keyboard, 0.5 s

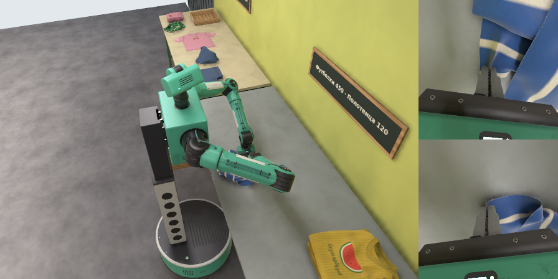R 181 1460 1198, -3 100 9, -100 -2 -9, 3. L 157 1484 1395, 1 100 0, -99 1 -15, 3. Base. Camera 2297, -4 68 74, 100 6 0

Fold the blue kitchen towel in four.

R> d17 r10 s4 k2 q3 l1 x3 L> d6 r19 w11 q2 x3
